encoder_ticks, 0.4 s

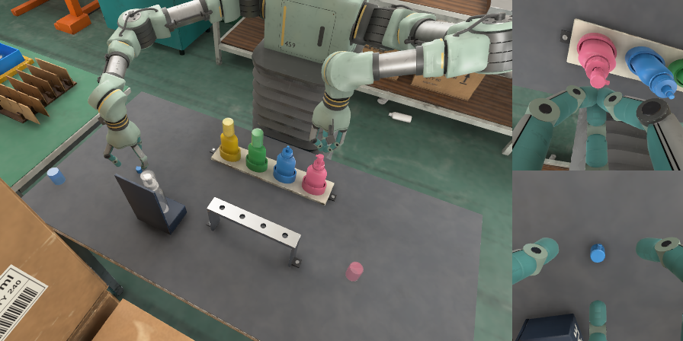R joints 82 46 -91 73 -123 98 38, 575 -363 62, 0 0 -100, -76 65 0, 77, tips 0 -47 146, 40 23 147, -40 23 146. L joints 123 40 -120 127 -98 83 9, 387 180 207, 0 0 -100, 71 -70 0, 0, tips 0 6 147, 7 -3 147, -4 -4 147. Torso joints 409. Base. Camera 1012 274 861, -56 -26 -79, -44 90 1
2980,2574,1011,2878,644,3161,2478,77,0,-47,146,40,23,147,-40,23,146,3447,2508,688,3498,933,2994,2154,0,0,6,147,7,-3,147,-4,-4,147,409,0,0,2048

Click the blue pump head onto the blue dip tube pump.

2994,2571,984,2877,666,3145,2273,77,0,-47,147,41,23,146,-40,23,146,3454,2534,665,3435,939,3013,2055,97,0,57,146,51,-29,146,-50,-30,146,409,0,0,2048
